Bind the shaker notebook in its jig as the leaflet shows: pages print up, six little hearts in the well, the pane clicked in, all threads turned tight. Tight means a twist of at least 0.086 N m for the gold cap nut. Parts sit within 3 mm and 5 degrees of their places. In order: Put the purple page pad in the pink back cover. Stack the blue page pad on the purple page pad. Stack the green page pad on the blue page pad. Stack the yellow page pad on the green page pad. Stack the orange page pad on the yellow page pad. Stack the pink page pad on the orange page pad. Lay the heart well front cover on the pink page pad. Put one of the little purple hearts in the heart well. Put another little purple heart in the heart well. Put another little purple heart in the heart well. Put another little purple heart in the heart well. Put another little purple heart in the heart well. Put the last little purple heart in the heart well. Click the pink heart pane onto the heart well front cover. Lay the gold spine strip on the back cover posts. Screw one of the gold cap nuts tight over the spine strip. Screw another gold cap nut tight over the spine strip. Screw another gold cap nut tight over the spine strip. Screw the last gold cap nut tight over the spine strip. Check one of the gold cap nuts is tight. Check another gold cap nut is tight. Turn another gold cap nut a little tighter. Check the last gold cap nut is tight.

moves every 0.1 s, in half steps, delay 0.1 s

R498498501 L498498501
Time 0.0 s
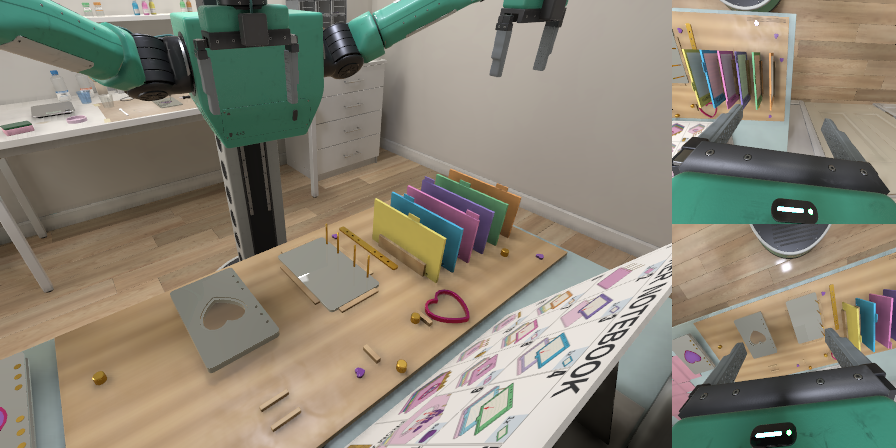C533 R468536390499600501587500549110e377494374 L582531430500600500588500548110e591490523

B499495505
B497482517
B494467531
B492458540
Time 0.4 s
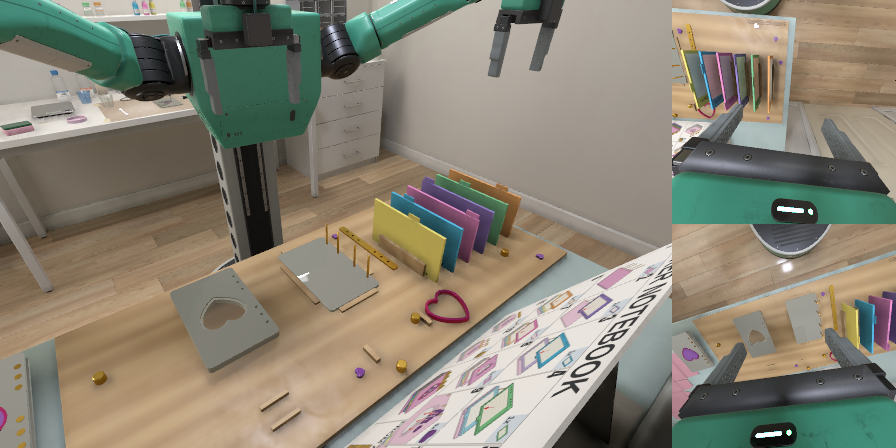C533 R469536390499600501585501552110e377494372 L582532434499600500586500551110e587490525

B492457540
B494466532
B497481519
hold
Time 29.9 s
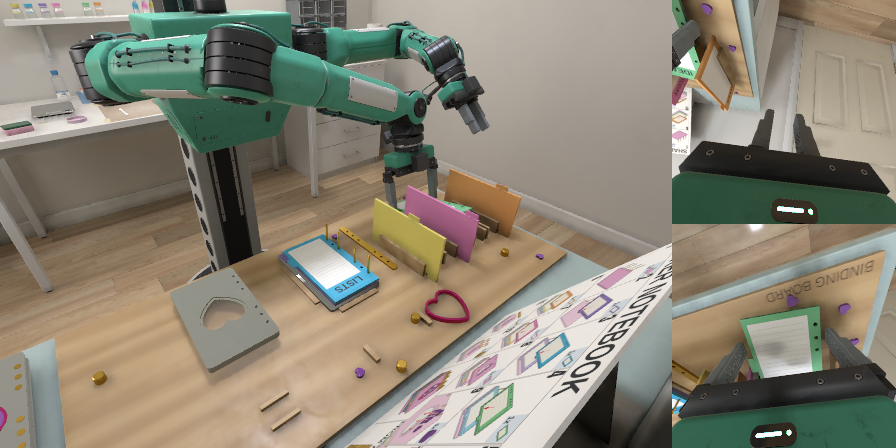C533 R544606437516597480585496552110e462522397 L587573467543571444579500561028e553535592

R498498501500500500460
R497498499500500500460
R497498499500500500460
R497498499500500500490
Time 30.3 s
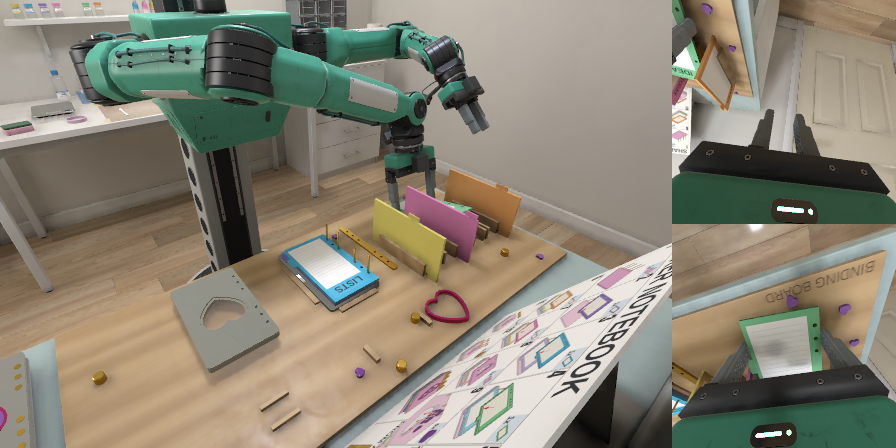C533 R544607437516597480585496552096e462523397 L587573467543571444579500561028e553535592

R497498499500502500490
R498498501500502500490
R498496501500500500500
R496492502500498500500
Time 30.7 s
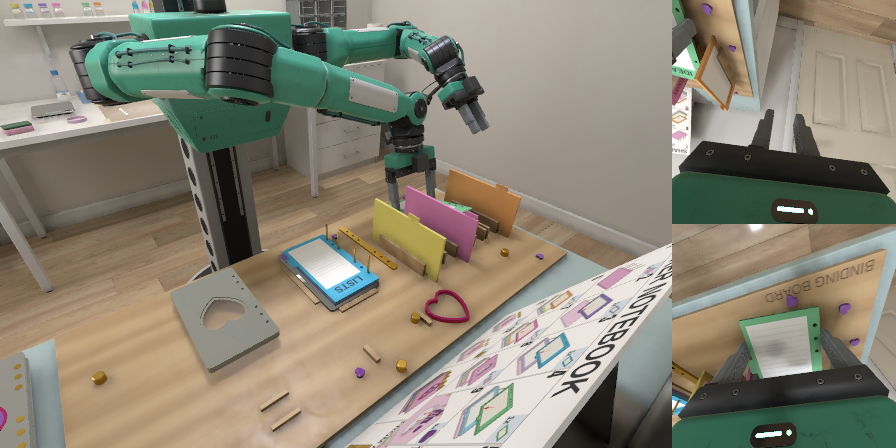C533 R544607437516597480586496551096e462523397 L587573467543571444579500561028e553535592

R496482502500494500500
R494466507501492502500
R493450508503490503500
R493434508508492507500
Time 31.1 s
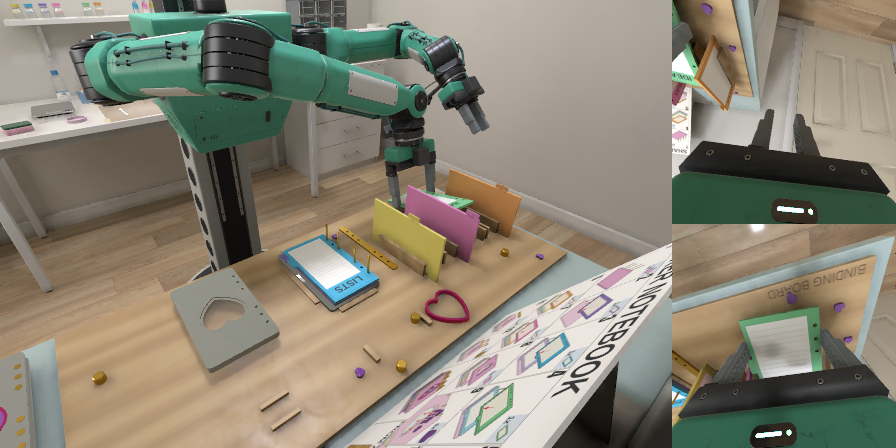C533 R544603437516597481584497555096e461520397 L587573467543571444579500561028e553535592

R494422505512496512500
R492418506515496513500
R488420503515496513500
R477432489512498512500
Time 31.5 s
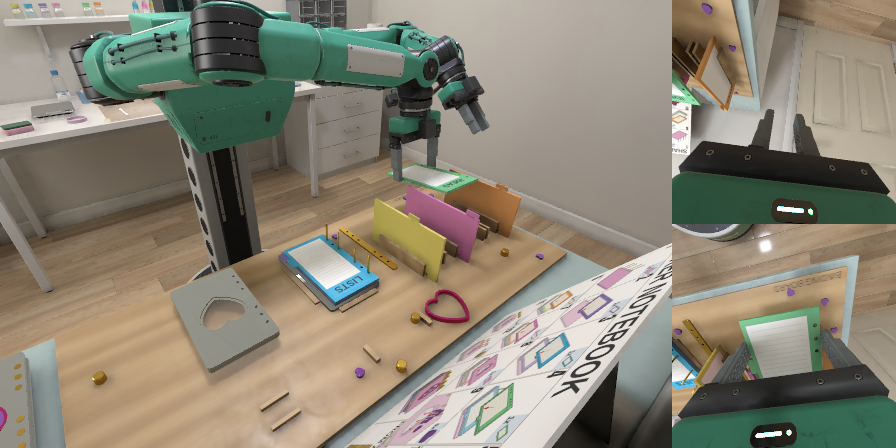C533 R543587439509599490581498558096e459515395 L587573467543571444579501561028e553535592

R462450476510500511500 L495498498
R442474456507500506500e458482453 L482498489
R426490440503498503500 L466500478
R420498431 L441500459
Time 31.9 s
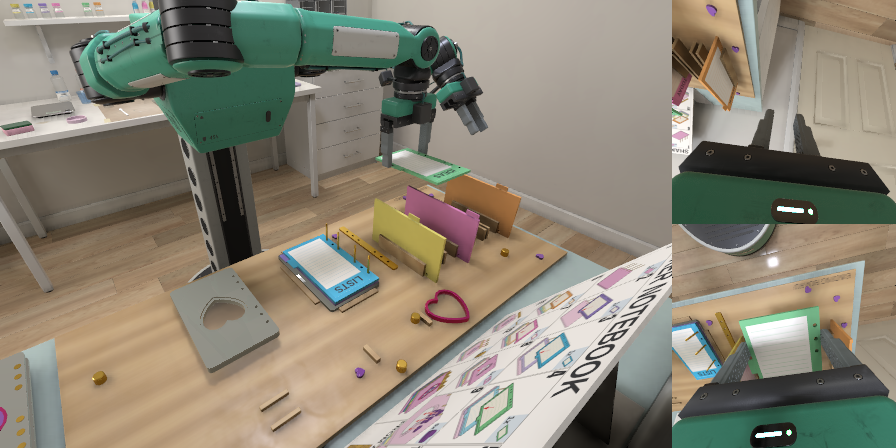C533 R533576431502600498581499559096e452511388 L585573466543571443579501561028e554535591

R417500430502500504500 L418502441499500498500
R417502430502500504500 L407504433497500499500
R419502430 L402506431
R420502431501498502500 L401506429497500499500e558496383
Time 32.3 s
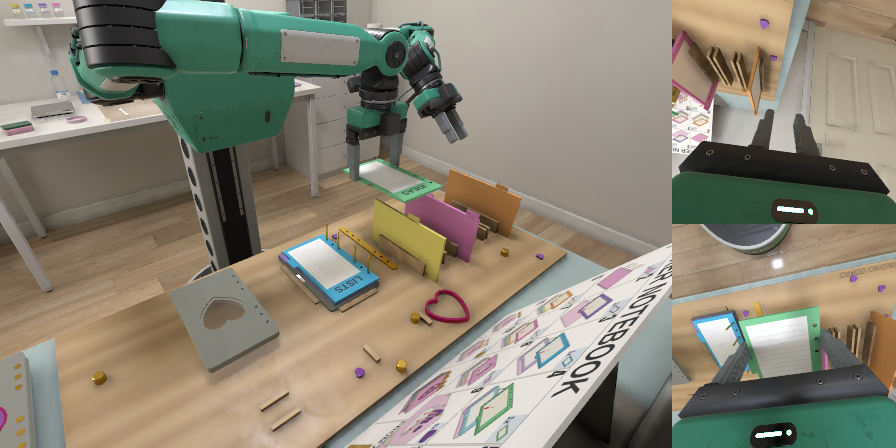C533 R515576416501600499580500560096e436509373 L567574453543570443579501561028e563534578

R418506432502498504500 L398504428e553494367
R424516436 L399504430e546494356
R430526440501500502500 L401506429497500499500e536502344
R439536444 L401508429497500497500e523508335
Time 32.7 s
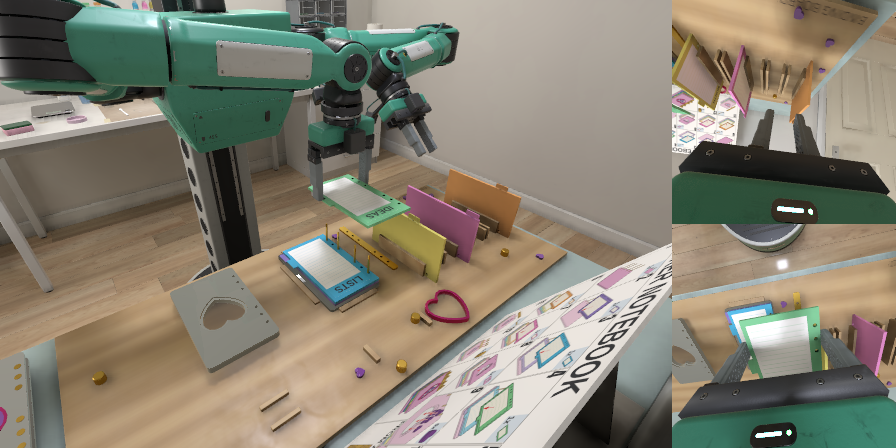C533 R501578402499600500580500561096e417511362 L548575440544569443579500561028e575533549

R447546452 L399510430495500498500e505510330
R460552466 L403510433495500498500
R474544477 L412508439494500496500
R487530491e493514494 L436506457
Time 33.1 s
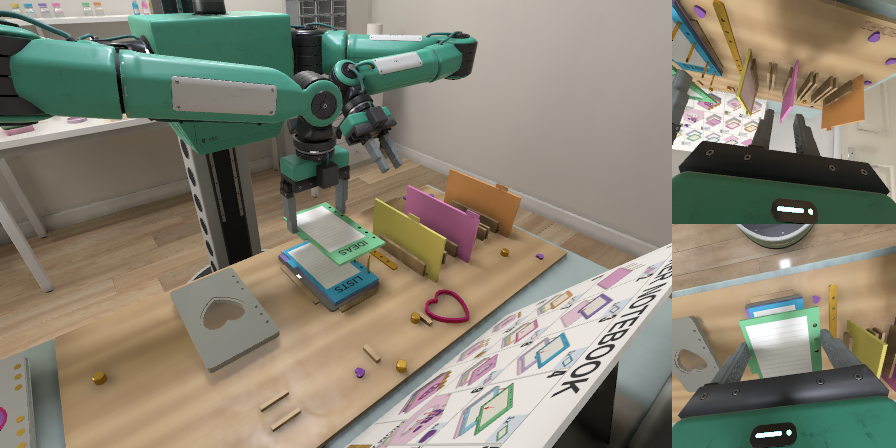C533 R489590391499600501580500561096e405517356 L524578422546566440579500561028e576535512

R496520500e502504499 L457504474497502499500
R499508503e504504500 L480502490
hold
L498498501
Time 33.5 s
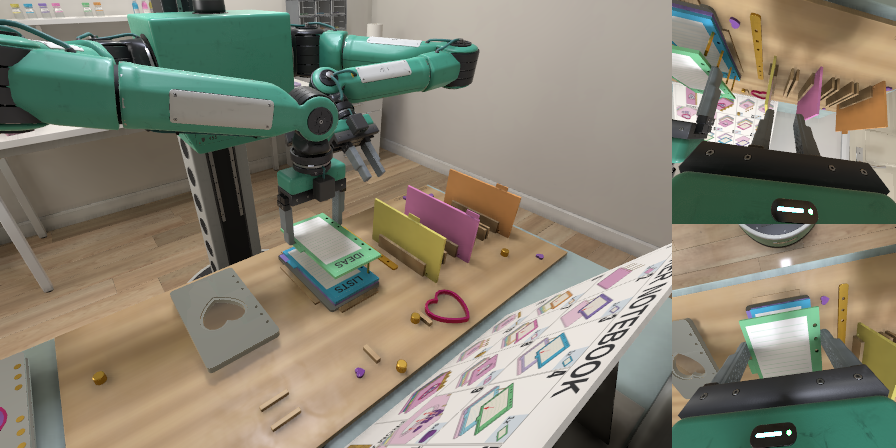C533 R488594390499600501580500561096e404518355 L516579417546564439579501561028e572538496

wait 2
R499500503
R499504503501500497500
R496510502
R496512502501500497500
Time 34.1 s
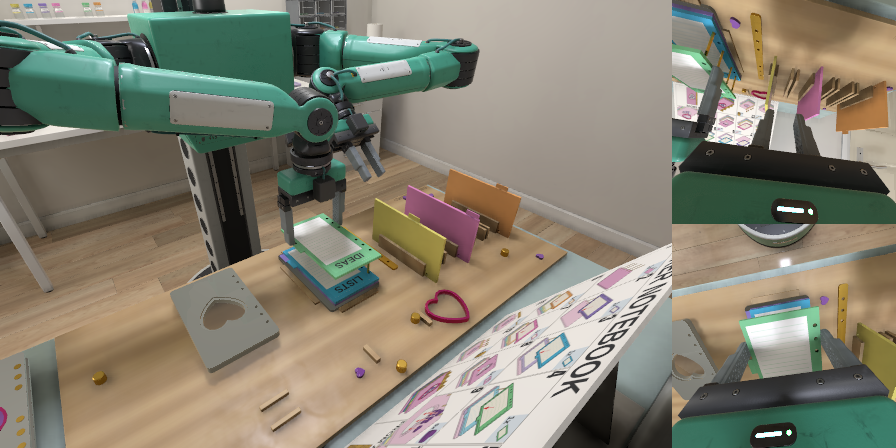C533 R488594390500600501580500560096e404519355 L517579417546564439580501561028e572538496

R498514501
R498514501
R498510501
R499504503
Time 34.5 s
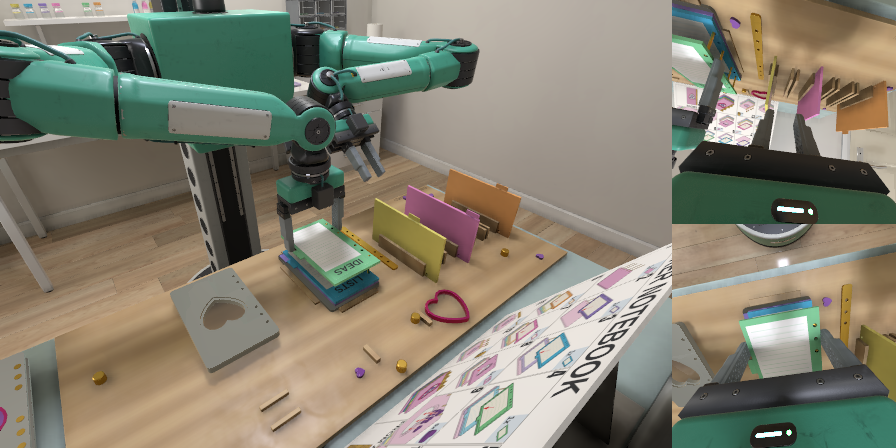C533 R488598390501600502580499560096e403521355 L516579417546564439580501561028e572538496

hold
hold
R498498501
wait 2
R498506501
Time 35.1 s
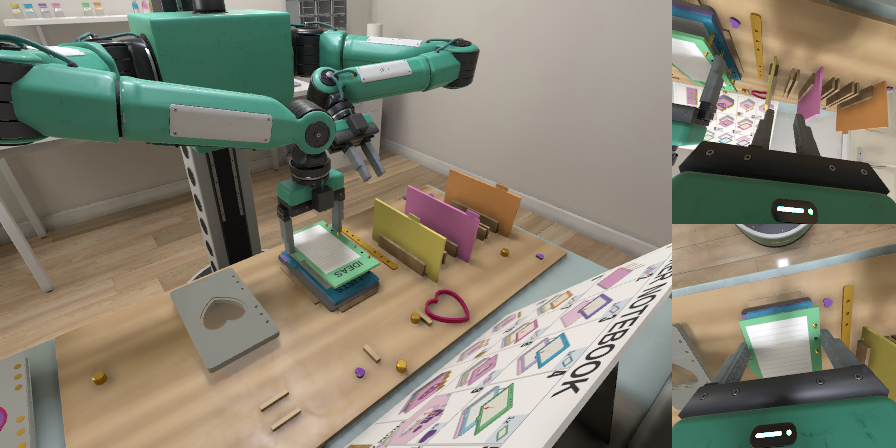C533 R488599390501600502580498560096e403522355 L517579417546564439580501561028e572538496

R498514501
R498522501
R498526501
R498522501
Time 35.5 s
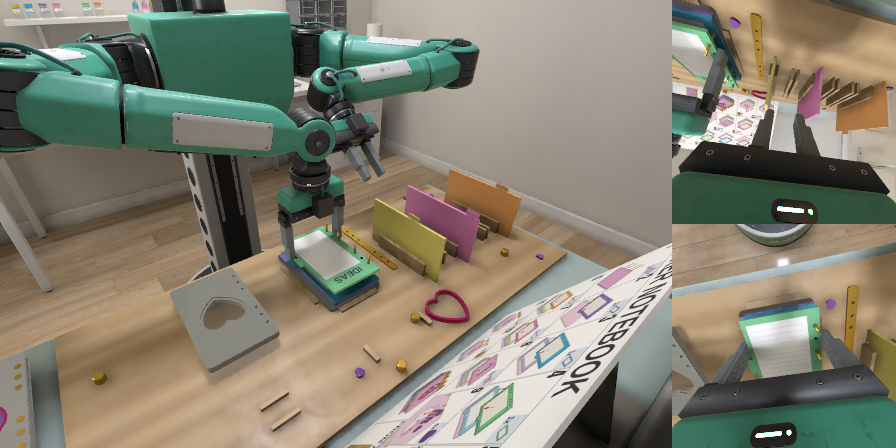C533 R488602390501600502580498560096e404523354 L517579417546564439580501561028e572538496

R498512501500500500514
hold
hold
hold
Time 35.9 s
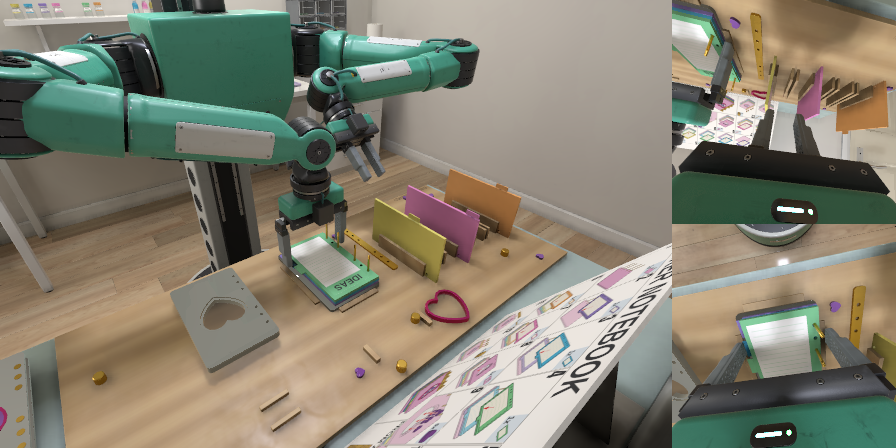C533 R488605390500600502580499560110e404525354 L517579417546564439580501561028e572538496

hold
R498486501
R498468501
R502442499500504500500
R506420495498508501500e501456506 L498498501
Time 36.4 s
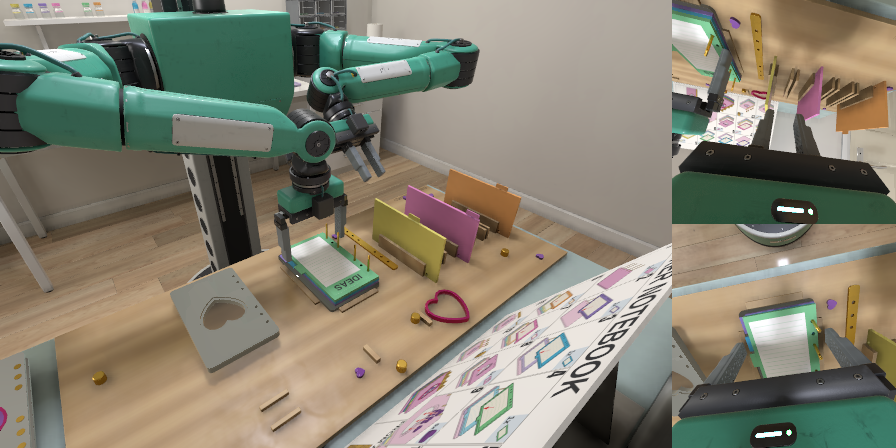C533 R488601390501600502580499560110e404524354 L517579417546565439580501561028e572538496

R516410482499518503500e507450510 L494500496
R523410469499530507500 L489502490
R533414456500542509500 L484506479499498498500
R536416450498548510500 L481510469
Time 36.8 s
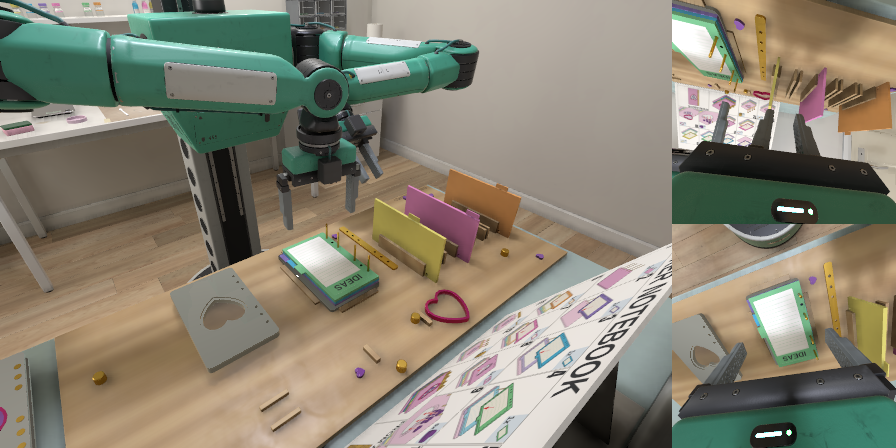C533 R491584386498600501587501548110e405513356 L515580416546564439580501560028e572538494

R540414448498550510500 L489520461
R539416451497548508500 L504528461e492508482
R540416448497548508500 L516534464e495512494
R538418449498548510500 L523534465e499516503
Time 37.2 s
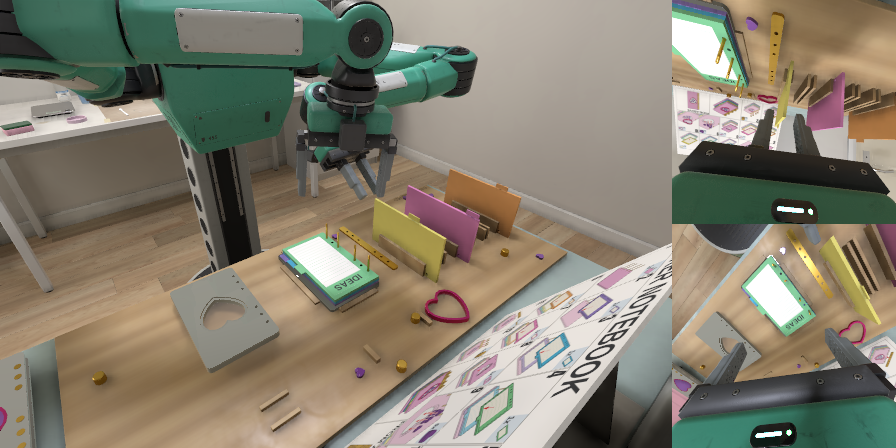C533 R502563373490599502599510508110e413505361 L514585406547564439579500561028e569541487

R538422454498546510500 L521528475
R533430458497542508500 L513516485
R521450470496530506500 L504506494502500499500
R511468482496518502500 L499500498502500499472
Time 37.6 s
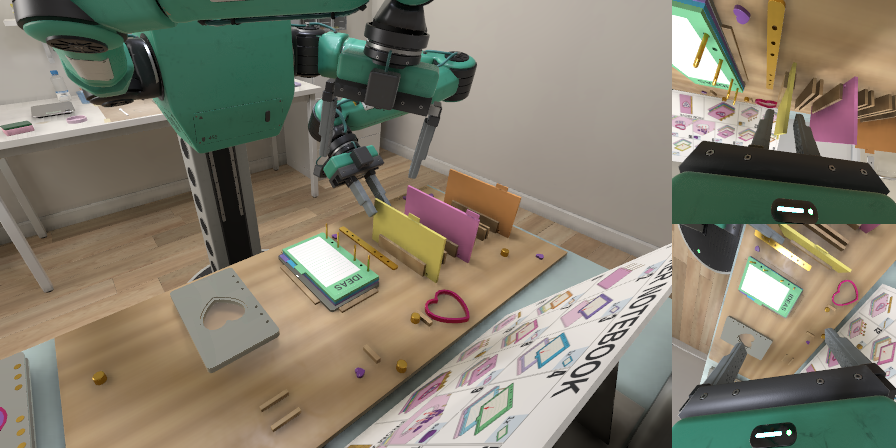C533 R510549364484599505596516478110e424499369 L518591402547564439579500561028e569543487

R503484492
R499494498500502500500
hold
hold
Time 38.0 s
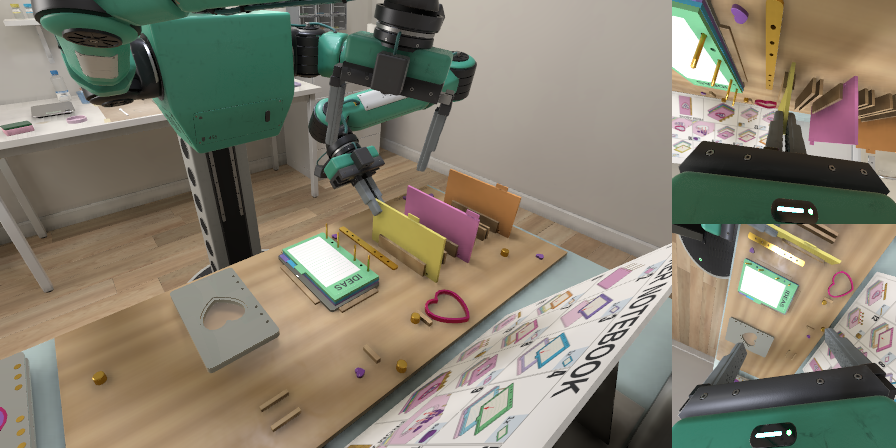C533 R512544361483598506594518469110e428498372 L519591401547564439579499561005e569543487

hold
L496496500
L496484500
L496464502
L496434502497500499500
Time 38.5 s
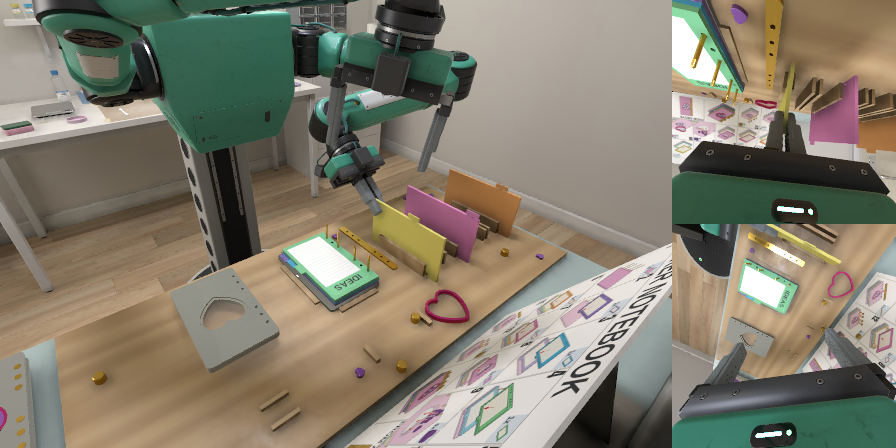C533 R512544361483598506594518470110e428498372 L519591401547564440579499561004e569543487

L496418500497502495500e501456497
Re510506502 L496424495501508484500e497446488
L497442493504514471500e492450484
L496466491507522459500e488458479
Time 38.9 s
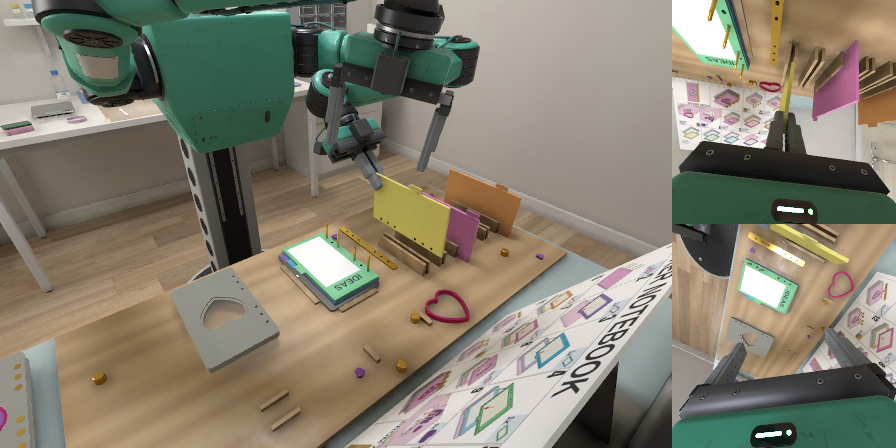C533 R512544361483598506594517470110e428498372 L518577401548563439580497559004e569533487

L495482489510528449500e488464479
L492488488508530446500e485464478
Re504498505 L492488488509528447500e486464480
L490488487511528447500e486462480
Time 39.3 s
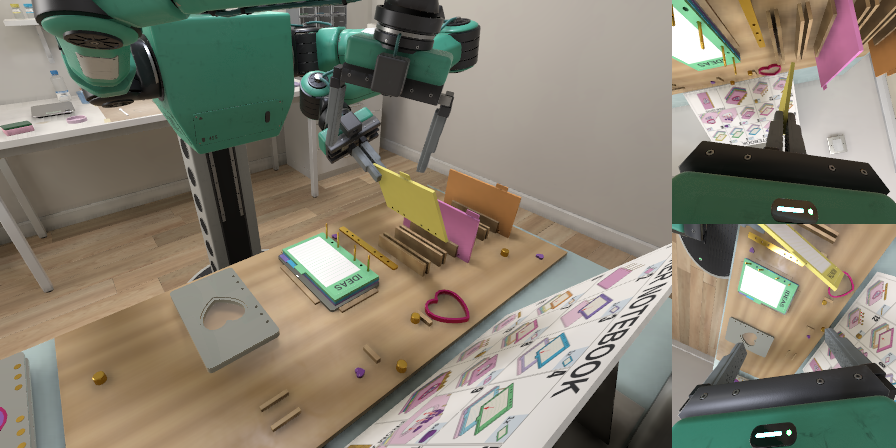C533 R512545361483598506594518470110e428498372 L518570398555547431583462540004e566524482

L490490487511528447500e488462484
L490490487509530447500e485462487
L490488487509530447500e484458490
L488490488511530447500e482458491
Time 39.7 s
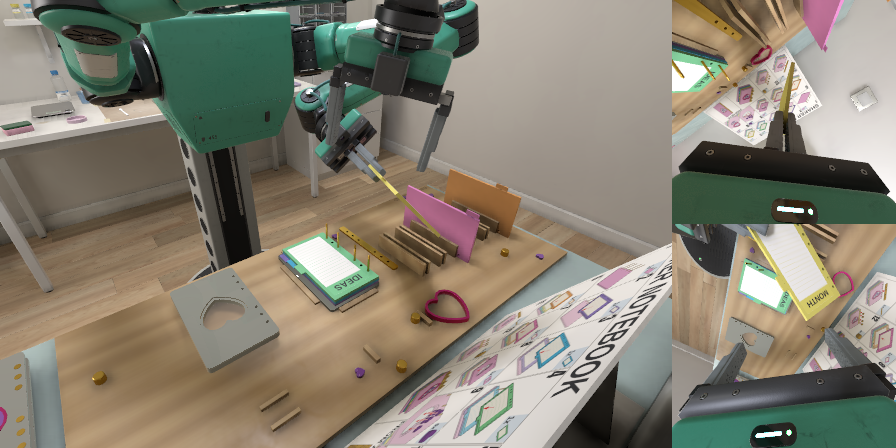C533 R512544361483598506594517470110e428497372 L517569396555532423570432521004e563516478

L488490488509528447500e482458491
L488490488508526450500e486466493
L489492490508524455500e503492505
L493494494506518466500e510506513
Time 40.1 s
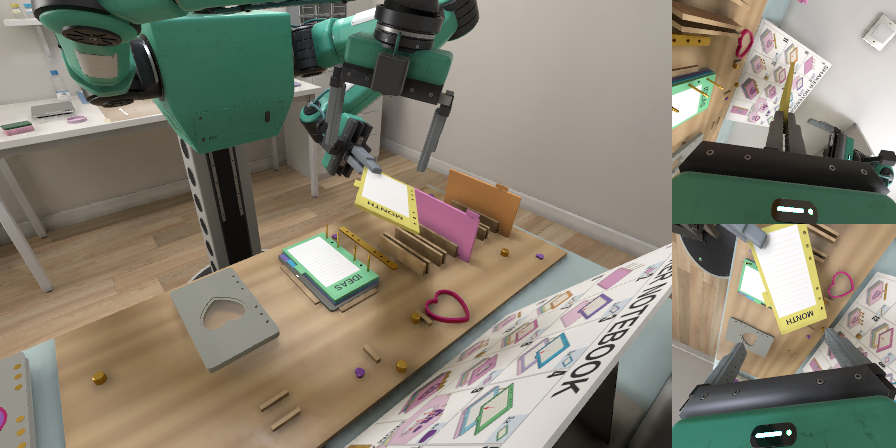C533 R512544361483598506594517470110e428497372 L514567392544516412535406501004e559506476

L497496497503512479500e510510511
L496496500499506489500
hold
L496498502500500500500
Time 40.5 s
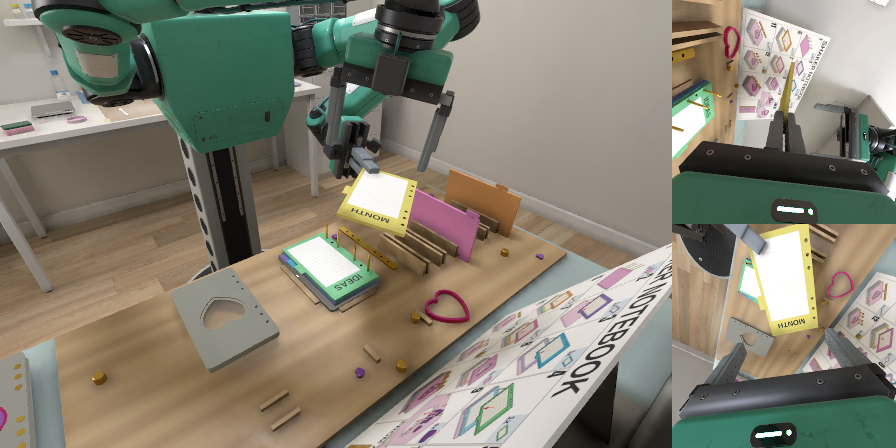C533 R512544361483598506594518470110e428497372 L514566391537511408517402495004e561507478

hold
R499500503
R501508513
R506518523498498501500
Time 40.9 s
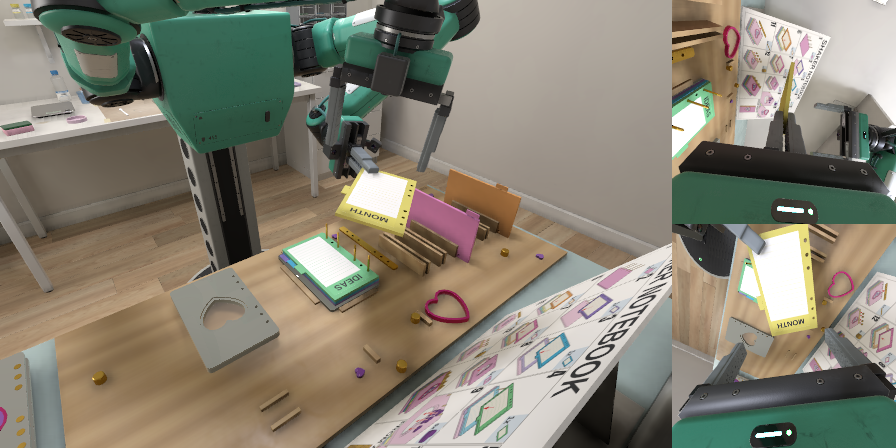C533 R512545361483598506594517470110e428497372 L513566391537511408517402495004e561507478

R515536542497496499500
R523552560497496499500
R522560562
R515560552497498499500
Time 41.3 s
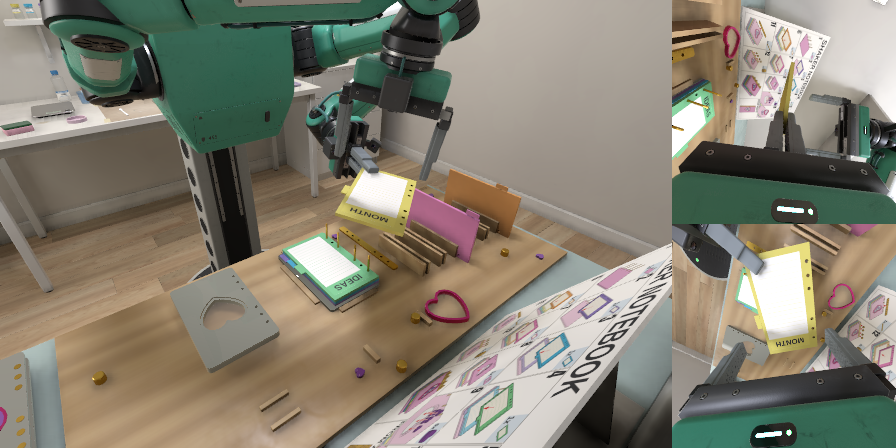C533 R515553370483599504594517472110e430500372 L513566391537511408517402495004e561507478

R505554535 L498498501
R498546519
R494530507500500500500
R495518503
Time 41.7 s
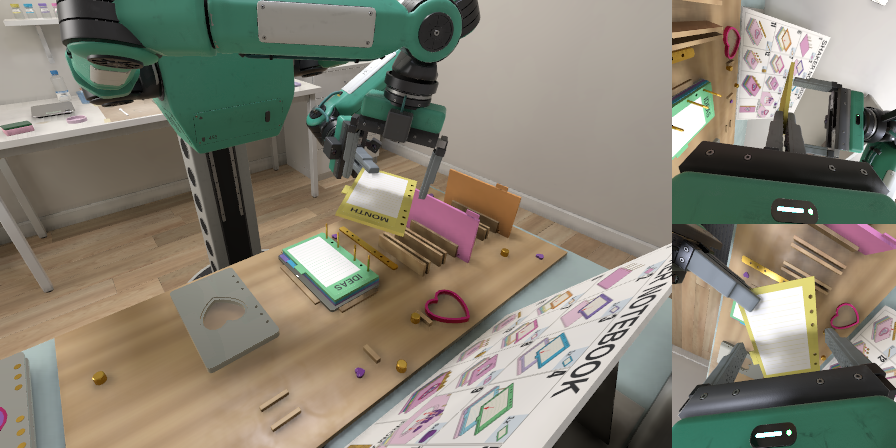C533 R517565378484599502595516472110e432505372 L513566391537511408517402495004e561507478

hold
R498500501500500500460
R498498501500500500460
R498498501500500500460
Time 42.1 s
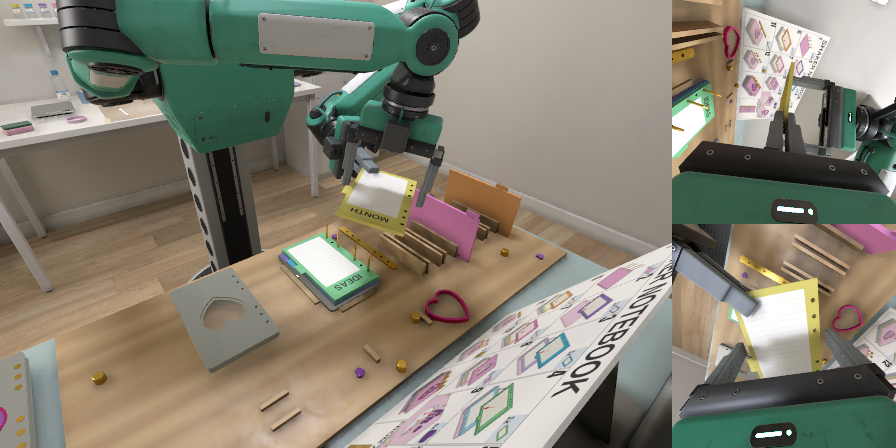C533 R517568378483599502595517472109e432506371 L513566391537511408517402495004e561507478

R498498501500500500490
R498498501500500500490 L498498501500500500524
R496498502500500500490
hold
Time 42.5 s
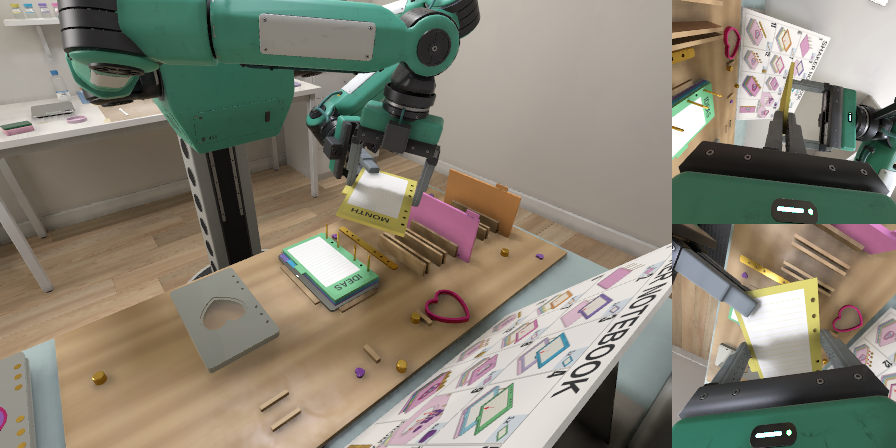C533 R517568378483599502595517472096e433506372 L514566391537511408517402495006e561507478

hold
L495498504
L491496518
L486494533
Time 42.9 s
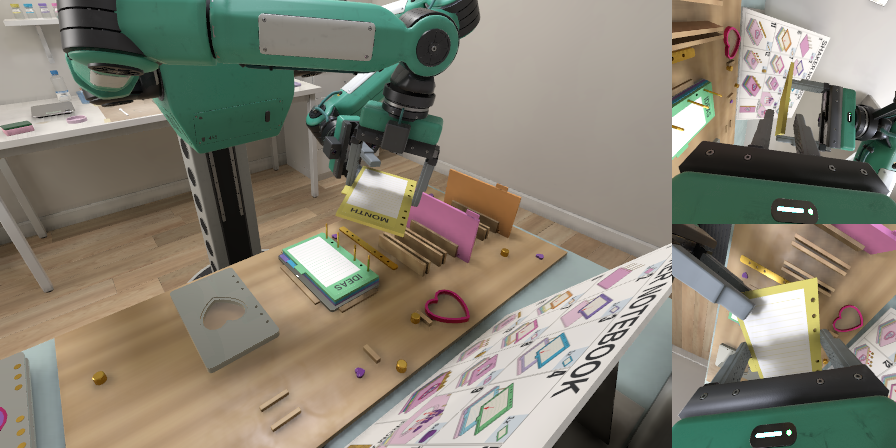C533 R517568378483599502595517472096e432506371 L513566391537511408517402495028e561507478

L487496552498496510500
R496498502499498498500 L495498566497488521500
R490504502501490497500 L517502560496478535500e523530531
R480514505503480497500 L535506548493472547500e529538544
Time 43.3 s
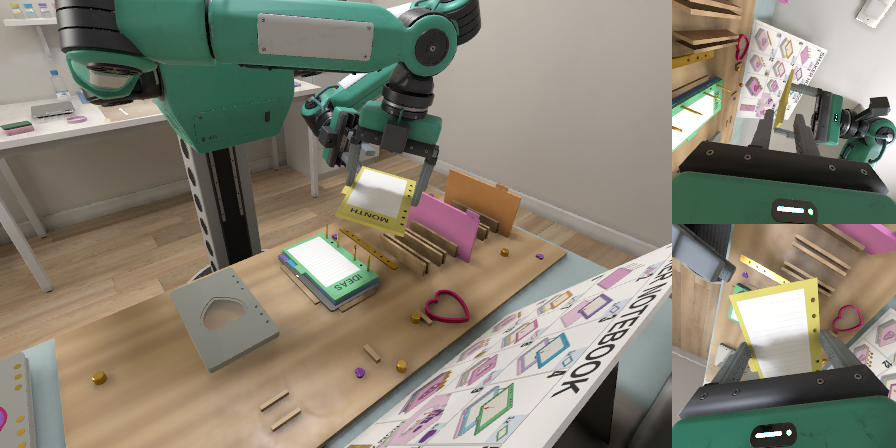C533 R516568378484599502595516474096e432506371 L512566404542515410529404498028e563510482

R464528508504462494500 L543510540492468554500e533542553
R450540512502448490500e448512464 L546512538493466556500e532540560
R441546514504440489500e438516462 L544512539493466556500e530538565
R437548516504436489500 L544512539493466556500e528534571
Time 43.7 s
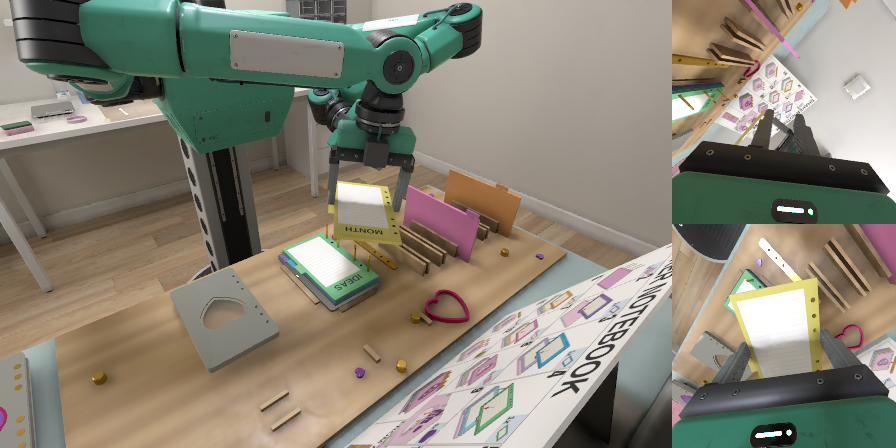C533 R508575380489599499599511506096e424508366 L522568413554531421564424514028e570519493

R439550515504436489500 L544514537494466558500e526530576
R445548514505440491500 L544514539493466556500e522524580
R455548512504452494500 L548514542491468553500e518522591
R468546508502468495500 L555516547492472550500e514524610
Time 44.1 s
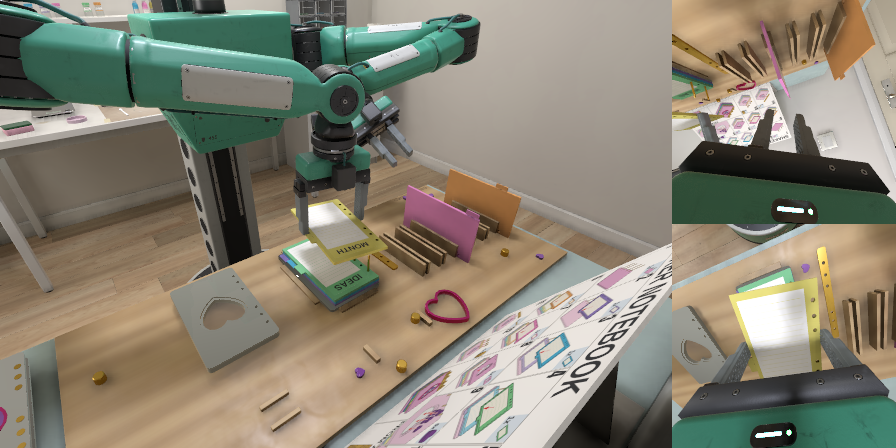C533 R497585383497600500588503547096e409513358 L531571420555549432582455534028e575525509

R485534505501484497500 L567522559495476542500e509520633
R495522503 L579526571496478535500
L583526574496482530500
L578524568497484528500
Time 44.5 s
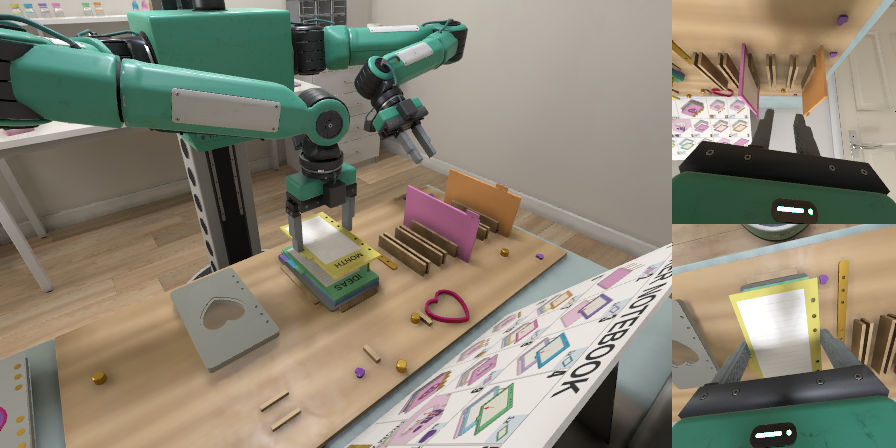C533 R493594384499600501580500560096e406517356 L548577435548565441583488554028e576530538

L557516551498488521500
R496498500 L534510531499494512500
L515504513500496504500
hold
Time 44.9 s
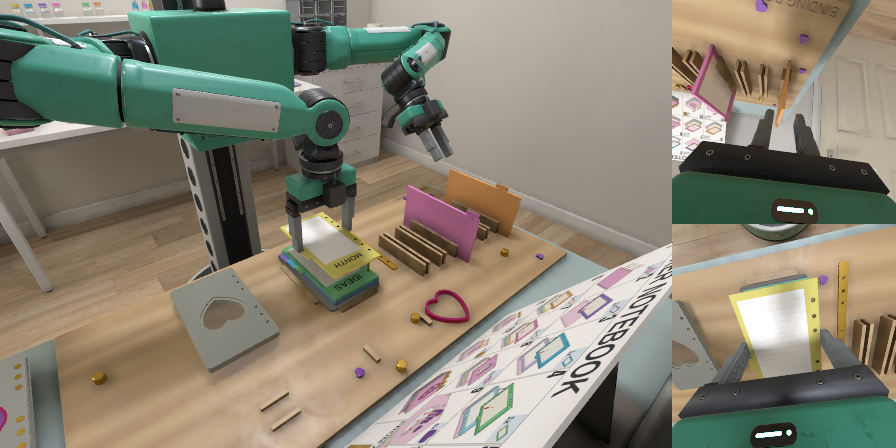C533 R492594384499600500580500560096e406518356 L559580444543571443580500561028e571533561

R498498501 L498498501500500500500
hold
hold
R498500501501500497500 L499502494
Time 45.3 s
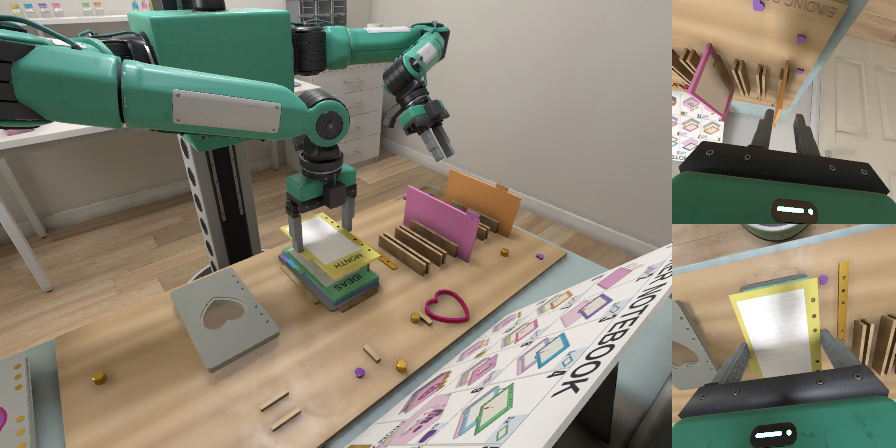C533 R493594384499600500580500560096e406518356 L560580444543571444579501561028e571533562

R498504501 L502508486
R497510499499500498500 L508520474
R497514499 L515528466
R498516501499500498500 L519534465
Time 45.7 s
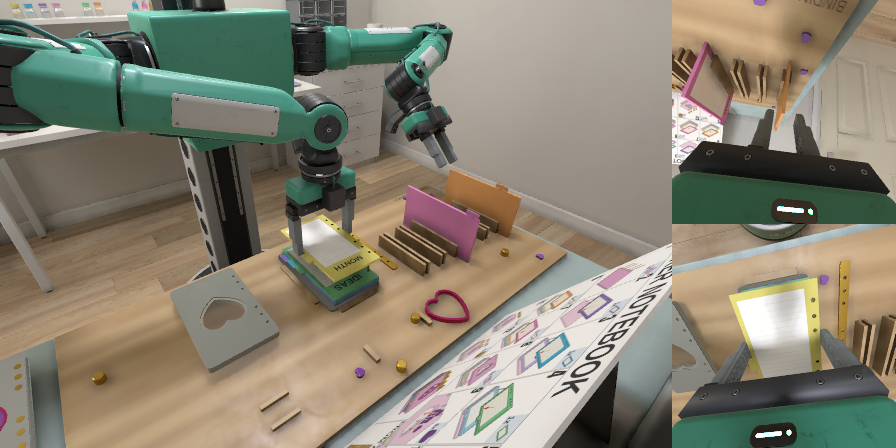C533 R493595384501600500580499560096e405518355 L561584440543571444579500561028e572533558

R496514502 L518534467
R496508502 L514524478
R496504500 L508512488
L502504495
